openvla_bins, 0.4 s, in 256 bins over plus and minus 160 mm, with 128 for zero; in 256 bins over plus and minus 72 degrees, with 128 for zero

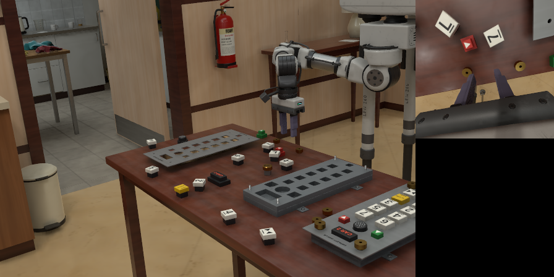R 272 -23 1718, 8 95 31, -55 -22 81, 38. Base. Camera 585, -8 -95 -30

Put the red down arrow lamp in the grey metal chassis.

110 136 105 127 126 127 87 128 128 128
